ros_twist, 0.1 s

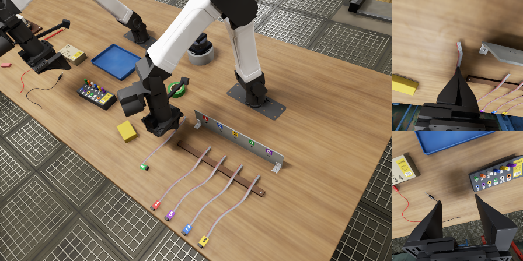R 398 -294 980, -7 2 -100, 2 100 2, 75. L 308 179 887, 8 1 -100, -10 100 0, 0. Camera 581 661 1584, -34 -48 -80, -68 72 -14

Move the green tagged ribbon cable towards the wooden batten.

right_twist: {linear: {x: 0.000, y: 0.000, z: 0.000}, angular: {x: 0.00, y: 0.00, z: 0.00}}
right_gripper: {position: 0.075}
left_twist: {linear: {x: 0.086, y: 0.061, z: 0.012}, angular: {x: 0.00, y: 0.03, z: -0.12}}
left_gripper: {position: 0.000}
